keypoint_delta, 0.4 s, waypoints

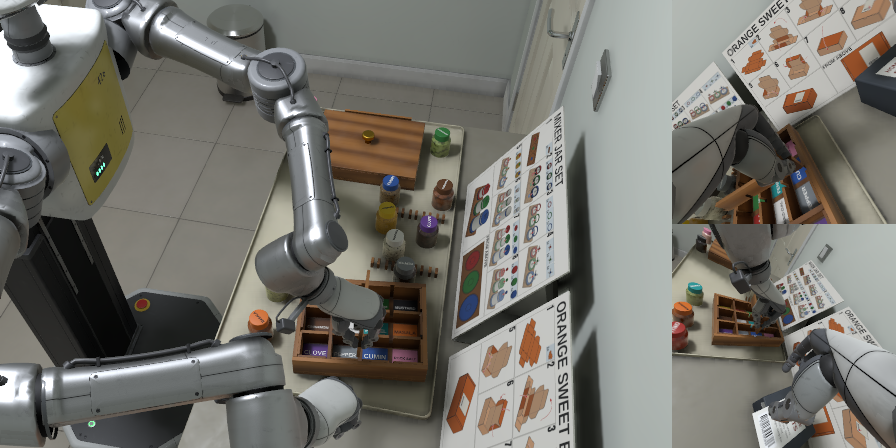R -16 905 391, -1 100 0, 70 0 72, 32, tips 13 17 134, 16 84 135, 7 47 80, -11 44 72. L 45 994 587, 6 100 3, -99 6 9, 0, tips 17 -41 134, 18 -57 135, 7 -49 68, -11 -47 60. Base. Camera 1099, 0 76 65, 100 0 0

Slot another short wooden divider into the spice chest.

R500500500503500504497500497t500500500i500500500m500500499r500500500 L501499502t504473488i505526487m500501500r500501500 B500500500
